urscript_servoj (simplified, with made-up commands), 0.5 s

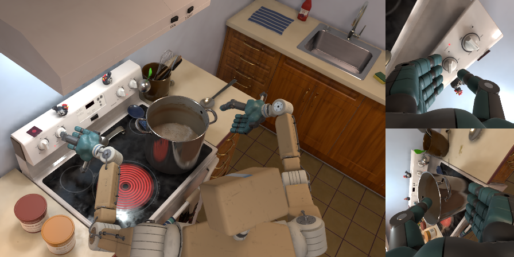R joints 53 25 62 62 -82 119, 764 -161 305, 42 64 -64, -13 -66 -74, 89, tips 0 -59 180, 43 56 184, 14 56 184, -14 56 184, -43 56 184. L joints 22 26 83 -35 -60 -75, 686 573 215, 63 72 -28, -37 60 71, 37, tips 0 33 180, 43 -29 183, 14 -29 183, -14 -29 183, -43 -29 183. Torso joints 692. Camera -422 301 1524, 66 -16 -73, -9 -99 14
right: servoj([0.9290, 0.4401, 1.0848, 1.0887, -1.4246, 2.0725])
right: rq_move(109)
right: set_thumb([0.000, -0.059, 0.180])
right: set_index([0.043, 0.056, 0.184])
right: set_middle([0.014, 0.056, 0.184])
right: set_ring([-0.014, 0.056, 0.184])
right: set_little([-0.043, 0.056, 0.184])
left: servoj([0.3809, 0.4570, 1.4497, -0.6057, -1.0447, -1.3131])
left: rq_move(195)
left: set_thumb([0.000, 0.033, 0.180])
left: set_index([0.043, -0.029, 0.183])
left: set_middle([0.014, -0.029, 0.183])
left: set_ring([-0.014, -0.029, 0.183])
left: set_little([-0.043, -0.029, 0.183])
set_torso([0.692])

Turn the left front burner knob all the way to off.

right: servoj([0.9277, 0.4420, 1.0872, 1.0905, -1.4256, 2.0729])
right: rq_move(108)
right: set_thumb([0.000, -0.060, 0.180])
left: servoj([0.4345, 0.4882, 1.3221, -0.5870, -0.9792, -1.2866])
left: rq_move(222)
left: set_thumb([0.000, 0.025, 0.180])
left: set_index([0.043, -0.020, 0.183])
left: set_middle([0.014, -0.020, 0.183])
left: set_ring([-0.014, -0.020, 0.183])
left: set_little([-0.043, -0.020, 0.183])
